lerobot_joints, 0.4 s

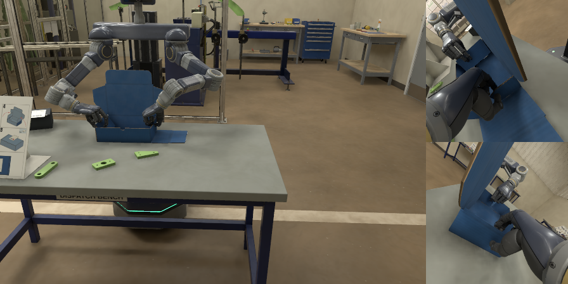R joints 40 55 -63 66 105 -80 -77, 523 -99 56, 0 39 -92, 0 92 39, 21, tips 15 29 124, 23 65 125, 7 64 124, -10 41 63, -21 39 58. L joints 42 69 -83 75 104 -80 -68, 478 132 38, -8 0 -100, 13 99 -1, 0, tips 18 -36 106, 19 -51 107, 6 -45 62, -11 -43 56, -22 -42 51. Torso joints 498. Base. Camera 1939 433 601, -92 -1 -40, -2 100 2
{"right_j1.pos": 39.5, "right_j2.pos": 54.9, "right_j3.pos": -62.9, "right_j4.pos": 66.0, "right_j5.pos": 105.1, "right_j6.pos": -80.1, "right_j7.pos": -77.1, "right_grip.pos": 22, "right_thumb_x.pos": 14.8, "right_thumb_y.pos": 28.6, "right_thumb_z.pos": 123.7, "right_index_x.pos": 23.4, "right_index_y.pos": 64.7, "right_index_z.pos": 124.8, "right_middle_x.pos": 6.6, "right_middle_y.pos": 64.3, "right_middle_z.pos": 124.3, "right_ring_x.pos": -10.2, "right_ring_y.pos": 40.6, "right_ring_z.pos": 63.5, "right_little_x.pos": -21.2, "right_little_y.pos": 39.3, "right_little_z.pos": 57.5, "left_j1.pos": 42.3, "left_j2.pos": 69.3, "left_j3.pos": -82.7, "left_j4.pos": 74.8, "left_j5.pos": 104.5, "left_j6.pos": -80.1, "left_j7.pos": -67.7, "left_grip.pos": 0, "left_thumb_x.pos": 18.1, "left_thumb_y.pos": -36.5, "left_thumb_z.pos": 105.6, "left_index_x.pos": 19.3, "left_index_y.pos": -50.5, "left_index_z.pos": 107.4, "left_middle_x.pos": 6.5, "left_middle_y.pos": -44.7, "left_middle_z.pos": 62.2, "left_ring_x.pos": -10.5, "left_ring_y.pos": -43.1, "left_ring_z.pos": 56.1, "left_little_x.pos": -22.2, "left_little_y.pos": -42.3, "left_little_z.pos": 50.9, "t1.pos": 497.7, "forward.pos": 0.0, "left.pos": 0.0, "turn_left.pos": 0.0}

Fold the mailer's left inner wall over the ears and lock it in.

{"right_j1.pos": 39.7, "right_j2.pos": 54.8, "right_j3.pos": -62.9, "right_j4.pos": 65.8, "right_j5.pos": 105.1, "right_j6.pos": -80.3, "right_j7.pos": -77.5, "right_grip.pos": 3, "right_thumb_x.pos": 15.6, "right_thumb_y.pos": 42.1, "right_thumb_z.pos": 120.4, "right_index_x.pos": 22.2, "right_index_y.pos": 57.2, "right_index_z.pos": 123.0, "right_middle_x.pos": 5.5, "right_middle_y.pos": 55.1, "right_middle_z.pos": 121.3, "right_ring_x.pos": -10.2, "right_ring_y.pos": 41.6, "right_ring_z.pos": 60.5, "right_little_x.pos": -21.4, "right_little_y.pos": 39.9, "right_little_z.pos": 54.5, "left_j1.pos": 42.3, "left_j2.pos": 69.2, "left_j3.pos": -82.8, "left_j4.pos": 74.8, "left_j5.pos": 104.4, "left_j6.pos": -80.1, "left_j7.pos": -67.8, "left_grip.pos": 0, "left_thumb_x.pos": 18.3, "left_thumb_y.pos": -49.3, "left_thumb_z.pos": 98.6, "left_index_x.pos": 22.3, "left_index_y.pos": -39.2, "left_index_z.pos": 99.0, "left_middle_x.pos": 6.5, "left_middle_y.pos": -44.8, "left_middle_z.pos": 62.2, "left_ring_x.pos": -10.3, "left_ring_y.pos": -43.0, "left_ring_z.pos": 55.9, "left_little_x.pos": -21.7, "left_little_y.pos": -41.9, "left_little_z.pos": 51.3, "t1.pos": 497.6, "forward.pos": 0.0, "left.pos": 0.1, "turn_left.pos": 0.0}
